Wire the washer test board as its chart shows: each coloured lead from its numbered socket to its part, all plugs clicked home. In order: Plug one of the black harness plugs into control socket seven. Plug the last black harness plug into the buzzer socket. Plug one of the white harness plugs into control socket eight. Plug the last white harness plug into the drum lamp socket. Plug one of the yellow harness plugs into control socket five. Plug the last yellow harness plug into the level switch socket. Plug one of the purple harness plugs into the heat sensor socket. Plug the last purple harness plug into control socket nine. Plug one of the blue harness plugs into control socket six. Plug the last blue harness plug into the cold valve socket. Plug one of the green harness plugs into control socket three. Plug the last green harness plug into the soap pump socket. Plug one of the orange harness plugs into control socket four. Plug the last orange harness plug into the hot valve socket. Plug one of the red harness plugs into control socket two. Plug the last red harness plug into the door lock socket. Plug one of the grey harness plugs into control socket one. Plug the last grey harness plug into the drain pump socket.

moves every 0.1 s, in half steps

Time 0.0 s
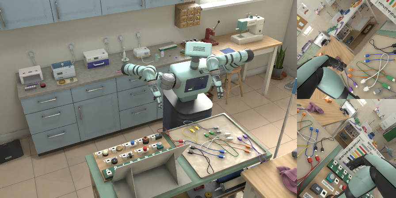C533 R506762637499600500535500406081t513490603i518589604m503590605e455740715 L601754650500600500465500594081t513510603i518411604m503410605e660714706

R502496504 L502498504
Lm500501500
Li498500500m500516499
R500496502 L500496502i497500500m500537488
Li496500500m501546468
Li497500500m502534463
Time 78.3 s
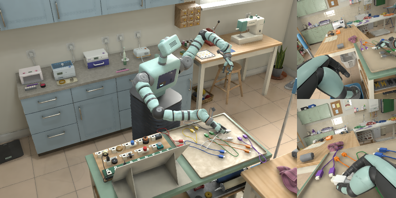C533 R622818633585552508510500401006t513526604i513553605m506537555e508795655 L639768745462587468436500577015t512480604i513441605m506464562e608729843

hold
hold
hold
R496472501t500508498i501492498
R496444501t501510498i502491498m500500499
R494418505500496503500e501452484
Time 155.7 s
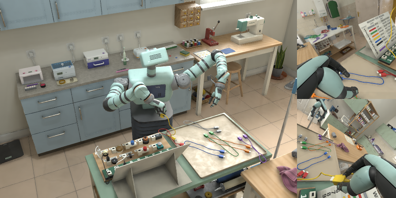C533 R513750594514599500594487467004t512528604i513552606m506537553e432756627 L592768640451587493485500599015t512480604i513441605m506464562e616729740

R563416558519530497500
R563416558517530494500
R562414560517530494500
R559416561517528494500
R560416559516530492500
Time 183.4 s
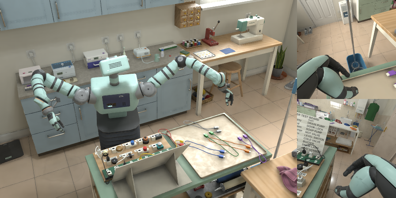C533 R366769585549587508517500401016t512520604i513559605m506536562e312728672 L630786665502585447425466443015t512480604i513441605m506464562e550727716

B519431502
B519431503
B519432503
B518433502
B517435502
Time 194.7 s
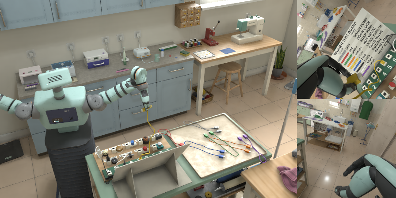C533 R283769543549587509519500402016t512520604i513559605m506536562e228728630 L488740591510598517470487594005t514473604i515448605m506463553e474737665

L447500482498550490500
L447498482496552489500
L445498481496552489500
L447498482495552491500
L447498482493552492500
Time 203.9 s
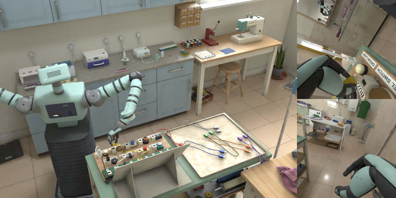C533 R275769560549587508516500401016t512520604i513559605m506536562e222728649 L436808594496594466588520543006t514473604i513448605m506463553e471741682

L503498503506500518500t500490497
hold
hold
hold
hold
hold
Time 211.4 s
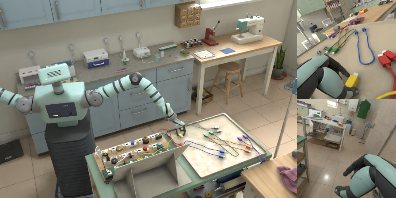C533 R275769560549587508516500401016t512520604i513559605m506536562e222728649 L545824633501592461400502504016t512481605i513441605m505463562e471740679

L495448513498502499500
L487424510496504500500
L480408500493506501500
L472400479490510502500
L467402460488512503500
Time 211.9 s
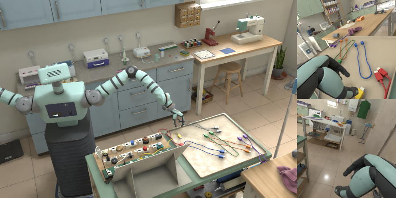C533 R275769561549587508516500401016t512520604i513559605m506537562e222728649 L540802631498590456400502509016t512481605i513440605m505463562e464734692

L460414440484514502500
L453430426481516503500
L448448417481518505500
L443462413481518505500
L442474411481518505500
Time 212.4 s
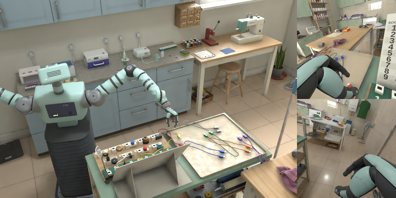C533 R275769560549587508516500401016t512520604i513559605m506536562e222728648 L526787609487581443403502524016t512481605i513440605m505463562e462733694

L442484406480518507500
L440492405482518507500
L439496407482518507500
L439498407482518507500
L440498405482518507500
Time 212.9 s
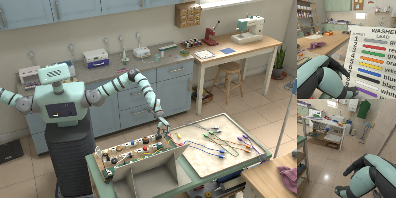C533 R275769560549587508516500401016t512520604i513559605m506536562e222728649 L510786582471569434408500540016t512481605i513440605m505463562e468737686

L442498406482516507500
L443500409482516507500
L445500414483518510500
L451498421485516509500
L459498437488512508500
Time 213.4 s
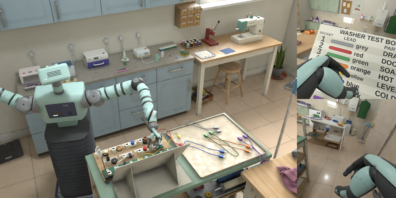C533 R275769560549587508516500401016t512520604i513559605m506536562e222728649 L495786558456557430416500554016t512481605i513440605m505463562e474747672

L471498455490508504500
L483496478495504502500
L493496495497502501500
hold
hold
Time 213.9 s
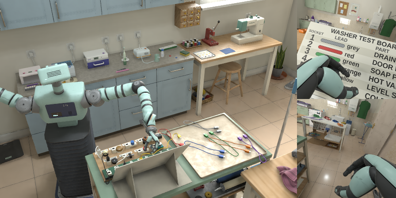C533 R275769561549587508516500401016t512520604i513559605m506537562e222728649 L492786553452553430417500556016t512481605i513440605m505463562e475750667

B500500501
B499501508
B499503520
B500505534
B499507547
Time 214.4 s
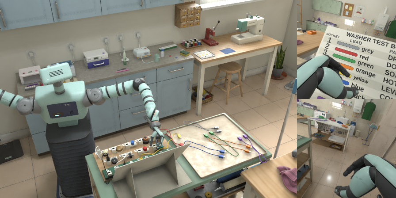C533 R286769556549586512524500403016t512520604i513559605m506536562e225728642 L502786566458553426413500549016t512481605i513440605m505463562e477750676

B499508557
B499509565
B498510570
B498510572
B498510571
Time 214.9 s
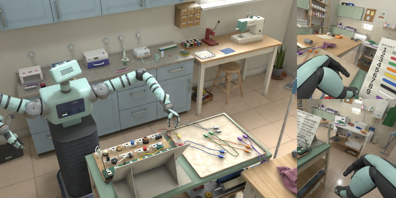C533 R320769549545587523545500411016t512520604i513559605m506536562e243728617 L529786607476553419404500528016t512481605i513440605m505463562e478750712

B498510567
B499509560
B499507550
B499505538
B500503524
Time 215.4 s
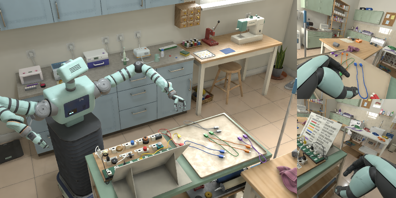C533 R354768550538587532564500423016t512520604i513559605m506536562e262728600 L545786652494553415400500507016t512481605i513440605m505463562e473750741

hold
hold
hold
hold
hold
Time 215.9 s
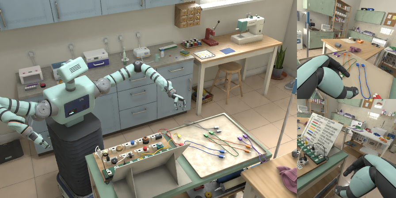C533 R355769549538587532564500423016t512520604i513559605m506537562e264728598 L545786653495553415400500506016t512481605i513440605m505463562e472750744

hold
L493512500503492500500
L486524495503486500500
L484524492500486500500
L477536489500482500500
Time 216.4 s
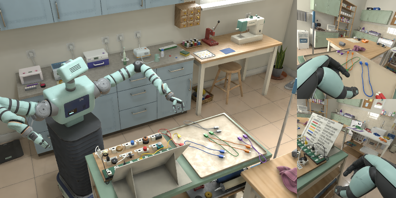C533 R355769549538587532564500423016t512520604i513559605m506536562e264728598 L542792652503554416400500497016t512481605i513440605m505463562e472750744

L471552484502474499500
L469562481500468497500
L469570475498468497500e523556481
Re499504496 L473580467499472498500e527598475
L485574469500480500500e523612473
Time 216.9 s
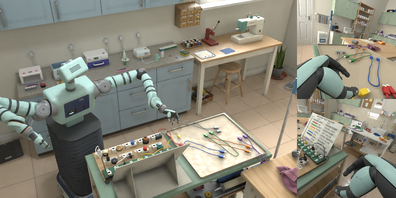C533 R355769549539587532564500423016t512520604i513559605m506536562e264729598 L536810646524554420404501473016t512481605i513440605m505463562e477764740

L498558477500490500500e512594476
L501534484e505560484
L501510494
hold
hold
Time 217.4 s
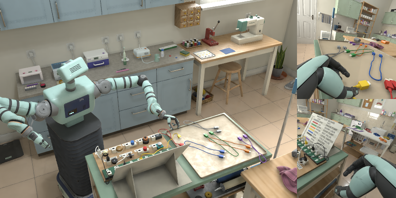C533 R355769550538587532564500423016t512520604i513559605m506536562e264729598 L536818642527554421405501468016t512481605i513440605m505463562e478777737

hold
L498496501
hold
L500496503
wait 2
L506506491
L513516480497500500500e502548479
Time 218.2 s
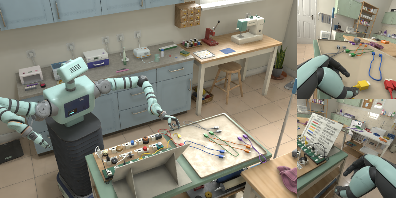C533 R355769550539587532564500423016t512520604i513559605m506536562e264729598 L537819641527554420405501469016t512481605i513440605m505463562e479778736

L516522478496500501500e499562478
L516522478496498501500e498558477
L512520476e497554472
L508514474499500498500e496550471
L505510479e495540476
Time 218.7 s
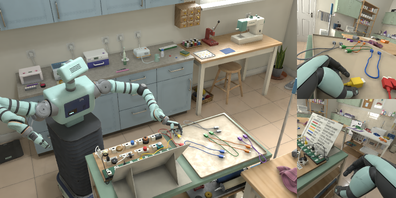C533 R355769549538587532564500423016t512520604i513559605m506536562e264729598 L541826634527553419405500468016t512481605i513440605m505463562e478793730

L502506486e496528481
L501500494
hold
hold
Lt500497500i500503500
Lt500495500i500505500
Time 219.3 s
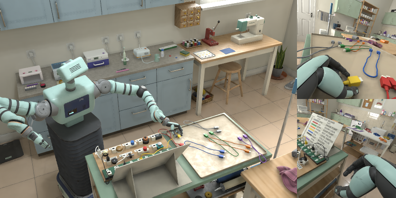C533 R355769549538587532564500423016t512520604i513559605m506536562e264729598 L542826632527552419405500468014t513479605i513442605m505463562e477796727

Lt500495500
Lt499495500i500505500
Lt499495500i500505500
Lt499495500i500505500
Lt499497499i500503499
Lt500493498i501507498m500500499
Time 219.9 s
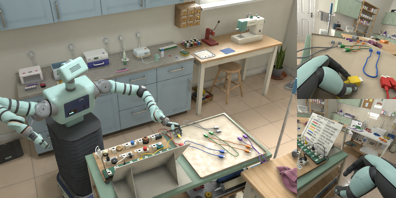C533 R355769549538587532564500423016t512520604i513559605m506536562e264729598 L542826632527552419405500468007t514474605i513447606m505463562e477796727

Lt500491497i501509497m500500497
Lt500494498i501505498
Lm500500497
L498494501m500500497
L498486501e499508498
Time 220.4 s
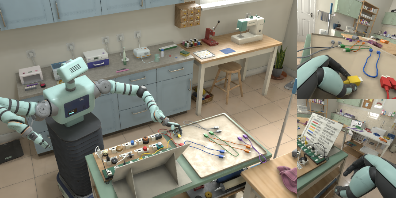C533 R355769549538587532564500423016t512520604i513559605m506536562e264729598 L542826632527552419405500468006t514474604i513447605m505463558e477796727

L498476501m500500497e497510500
L498470501
L498464501
L498468501
L498480501
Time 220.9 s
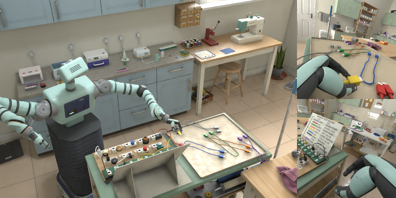C533 R355769549538587532564500423016t512520604i513559605m506536562e264729598 L542819632527552419405500468006t513474604i513447605m505463556e478795728

hold
hold
hold
L497470502t501492498i501508498
L496438501500502500500t501491498i501509498m500500498
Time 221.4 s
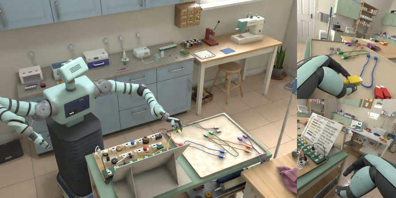C533 R355769549538587532564500423016t512520604i513559605m506536562e264729598 L542816632527552419405500468006t513474604i513447605m505463555e478793729

L493412500503508500500
L486392498506514501500e513424508
L479380495508520501500t500490497i501510497m500499499
L474374492513526500500t501488496i502512496
L470374490516532501500t501486495i502513495
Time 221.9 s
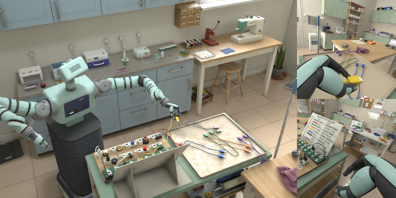C533 R355769550538587532564500423016t512520604i513559605m506536562e264728598 L536784630513559421401502485006t513473604i513448605m505462553e481774731

L464374489518536501500t501484494i502515494
L459378485519540499500t502483493i503517493
L453384483519544496500t502481493i503519493
L449400481521548495500
L445418479521548492500
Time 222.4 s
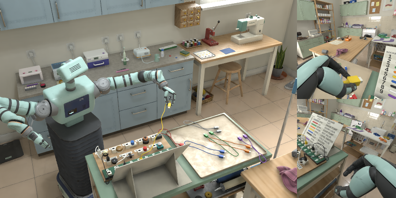C533 R355769549538587532564500423016t512520604i513559605m506536562e264728598 L523755626485574434404504526005t513473604i513448605m505462553e482761724

L442434478519548489500t502484494i503516494
L441446477518548487500t501490497i502510497m500500499
L438454476518548484500t500492498i501508498
L437462475517546483500
L435472476515546484500t500491497i501510497
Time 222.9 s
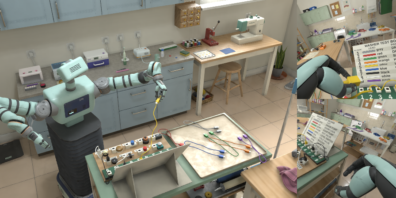C533 R355769549538587532564500423016t512520604i513559605m506536562e264728598 L506743620473587458426509566006t513473604i513447605m505462552e484755710

L435478476513548483500t501488496i502512496
L435482476510548480500t501491497i501509497
L432486476507548480500t501492498
L431492477506548478500
L431496477503548478500t501490497
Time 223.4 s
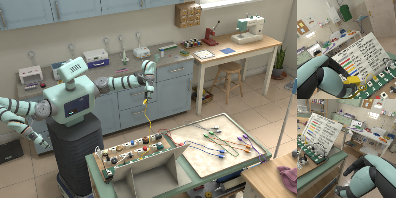C533 R355769549538587532564500423016t512520604i513559605m506536562e264728598 L488741613477595478466513593006t513474604i513448605m505462552e483753699

L431500477502548479500t501491497
L431504477501548477500i501508498
L429508478498548477500t501490497i502509497
L430514480496548478500
L432522478495548479500e495532459
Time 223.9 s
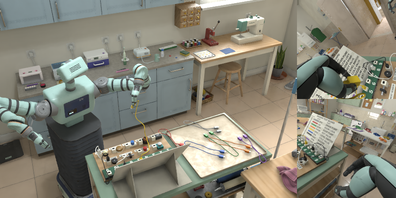C533 R355769549538587532564500423016t512520604i513559605m506536562e264728598 L469744606491598485514516598006t514473604i514448605m505462552e482755689

L432530478491548482500t501489497i501511496m500500501e494540455
L433540480489550481500t501492498i501508498e494548462
L433552480489550481500t501491497i501509497e491556462
L434570482487548482500t501488497i502511497e488574464
L437586482485546484500t501490497i501510497e485588469
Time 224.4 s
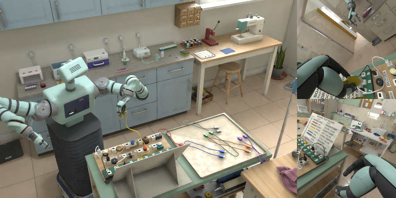C533 R355769549539587532564500423016t512520604i513559605m506536562e264728598 L453758600500597477556519581006t514473604i513448605m505462553e480770678

L447600485486544488500e481600477
L453610487487538490500t501492498i501509497e474606485
L459614488487534492500
L463614490488532494500t500492498
L468610494491526494500
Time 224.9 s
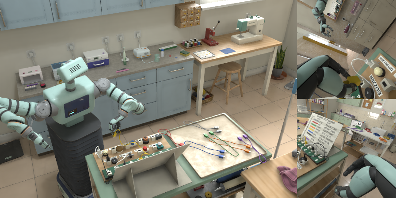C533 R355769549538587532564500423016t512520604i513559605m506536562e264729598 L439791595498593464584521551006t514474604i513448605m505462553e473798675

L474600495492520496500e456584508
L486580498495512496500e462566509
L493560500499506498500
L497532502500502500500
hold
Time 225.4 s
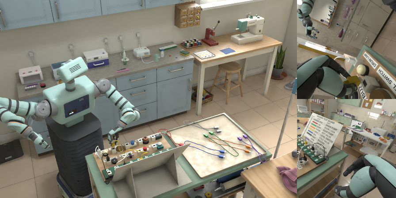C533 R354769549539587532564500423016t512520604i513559605m506536562e264728598 L436808594497592461588521543006t514474604i513448605m505462553e465813678

hold
hold
L502502499500506500500
L503508498498512501500t500492498i501507498
L503508500t500493498i501506498
L501506502t500494498
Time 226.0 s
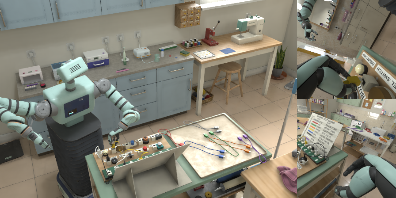C533 R355769549539587532564500423016t512520604i513559605m506536562e264728598 L436810594494592461590522538007t513474604i513448605m505462553e464813678

L502502503i501506499m500500501
L505500504m500501501
L505498504500500497500i501506499
L503498500502502493500t501495499m500500501
L498498497506502485500
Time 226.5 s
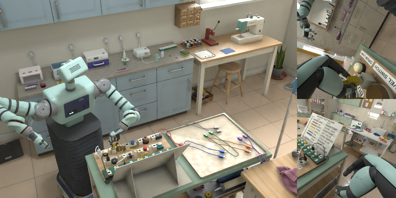C533 R354769549539587532564500423016t512520604i513559605m506536562e264728598 L437811593496592462591519538006t513473604i513447606m505463554e464813677

L492498496509502478500t500496499m500500501
L492498496508502484500
L496498498503500490500m500500501
L498498504495500494500
L499498508487500492500
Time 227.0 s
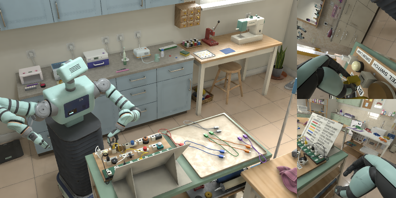C533 R354769549539587532564500423016t512520604i513559605m506536562e264728598 L436811592508593465593506537006t513474604i513447606m505463555e466809674

L498500511481500491500
L495502514480500493500t501494499
L495506514480500493500t501493499i501507498e480540520
L496506511484500492500t501495499i500506498
L498502507491500494500t501493498i501507497m500500499
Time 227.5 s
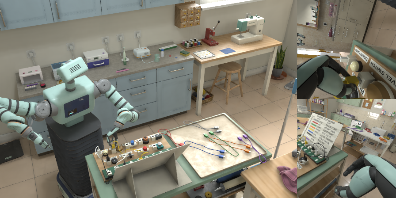C533 R354769549539587532564500423016t512520604i513559605m506536562e264729598 L435812594515585450593505537006t513474605i513447605m505463555e462817680

Lt501492497i501508497
Lt501491497i501509497m500500498
Lt501492498i501508498
L500500503498500501500t501493499i501507499
L500504503492498503500t502488497i502512497m500500501
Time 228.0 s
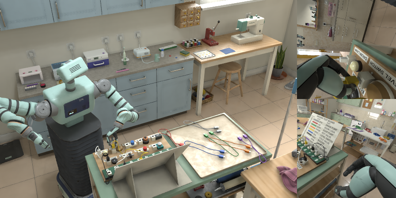C533 R354769549539587532564500423016t512520604i513559605m506536562e264729598 L435812595515584448593505536006t513474604i513447605m505463553e462818680

L501508504488498504500t503482494i503518493m500500501
L502508506t504478491i504522490
L504508505t505475489i505524488m500499499
L502508503t505473488i505527487
L501508504500500500500t505471486i506530484
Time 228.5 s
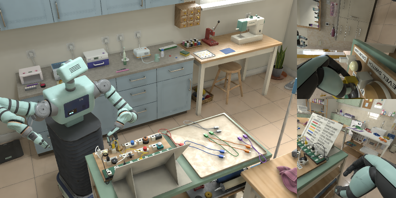C533 R354769549539587532564500423016t512520604i513559605m506536562e264729598 L435813595515581444593509537004t513472604i513448605m505462553e460822683

L500510503t505470485i506531483
L500510500500500500500i507531483
L500512500
L502512499
L503514498t505470484
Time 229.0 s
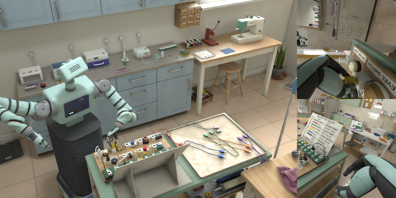C533 R354769550539587532564500423016t512520604i513559605m506536562e264729598 L435814596515581443592509537004t511471604i513448605m505462553e459822684

L506514498
L507514500
L506514501
L504514502
L502512503
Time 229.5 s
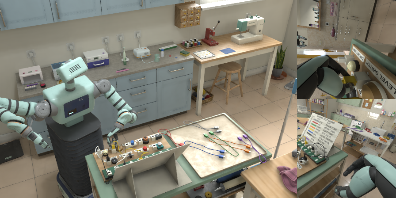C533 R354769549539586532564500423016t512520604i513559605m506536562e264729598 L435815595514581443592509537003t510470603i513446605m505462553e459823684

L502508503
hold
L503508500
hold
hold
L501500502t507475488i506530485
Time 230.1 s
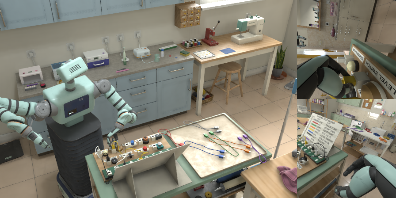C533 R354769549539587532564500423016t512520604i513559605m506536562e264729598 L435815595514581443592510537003t509470603i513446605m505462553e459823684

L501494502t506482493i504524490
L501494502t505486495i503519493
L500492503t503489497i501516495
Lt502491498i500513496
Lt502492498i502511497
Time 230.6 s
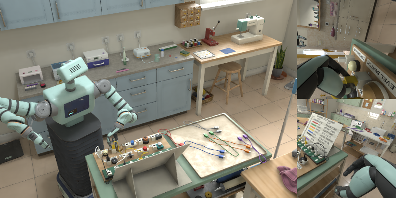C533 R355769549539587532564500423016t512520604i513559605m506536562e264729598 L435814595515581444592509537005t511472604i513447606m505462553e460822684

Lt502493498i502509497
Lt501494498i501508498
Lt501496499i501506499
Lt500498500i500502500
Lt500501500i500500499
Lt500501500i500499500
Lt500502500i500498500
Lt500502500i500498500
Lt500506500i500495500m500500501
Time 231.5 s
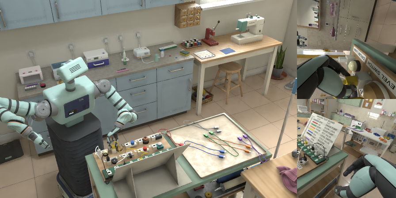C533 R354769549539587532564500423016t512520604i513559605m506536562e264729598 L435814595515581443593509537010t512475604i513443606m505462553e460822684

Li500497500m500501505
Lt501504500m500500505
Lm500500505
Lm500500505
Lm500501503
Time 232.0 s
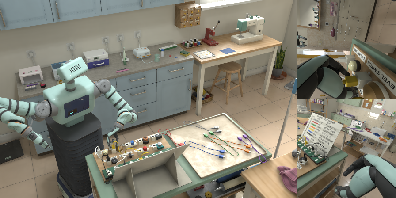C533 R354769549539587532564500423016t512520604i513559605m506536562e264729598 L435814595515581443593509537016t512480604i513440606m505463560e460822684

L499494506m500501503
L497476517e507492500
L499454528503498500500e520476500
L506428535507496502500e545448497
L516408535515494506500e560418490
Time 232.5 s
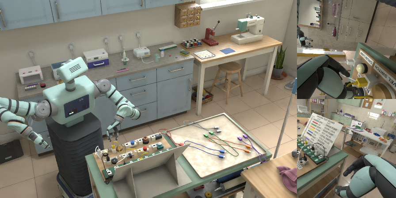C533 R354769549539587532564500423016t512520604i513559605m506537562e264729598 L436802601515583447592509539016t513480604i513440606m505464562e465816684

L541406522526490511500
L566412508535484514500
L586436501540482517500
L597460500541482522500
L604480503541480522500
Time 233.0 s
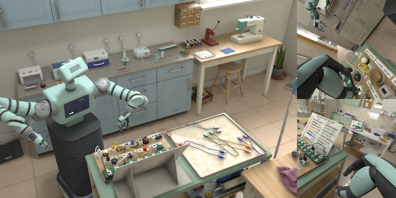C533 R354769549539587532564500423016t512520604i513559605m506536562e264728598 L454787603507597477584506553016t513480604i513440606m505464562e479787682

L606490502541480522500
L600496501538482521500
L590498501534486519500
L570498500526488515500
L548498502520492510500
